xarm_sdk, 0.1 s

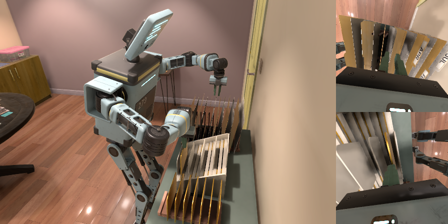R 344 -69 915, 0 0 -100, -99 -10 0, 0. L 437 373 1046, -4 0 -100, 100 9 -4, 17. Base. Camera 647 -994 1686, -34 80 -49, 93 36 -5
right.set_servo_cartesian([344.5, -69.4, 914.8, -179.7, 0.1, -84.2])
right.set_gripper_position(0)
left.set_servo_cartesian([436.7, 373.0, 1046.1, -177.8, 0.0, 94.9])
left.set_gripper_position(128)
base.move(0.0, 0.0, 0.0)

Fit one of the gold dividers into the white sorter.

right.set_servo_cartesian([343.5, -69.6, 905.8, -180.0, 0.0, -84.2])
left.set_servo_cartesian([436.8, 373.0, 1045.5, -177.7, 0.0, 94.9])
base.move(-0.1, 0.0, 0.0)
